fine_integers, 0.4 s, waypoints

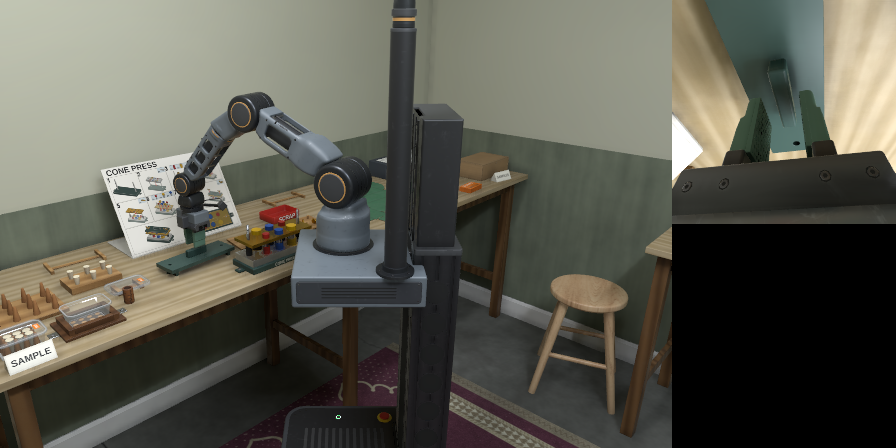R 518 -257 72, 0 0 -100, -77 64 0, 30. Base. Camera 59 1339 733, 1 -93 -35, -100 -1 -1
51827,-25666,7248,13302,-28447,-2,3006,0,0,0

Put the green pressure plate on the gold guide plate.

51826,-25686,4324,13302,-28445,38,3006,-30,0,-5
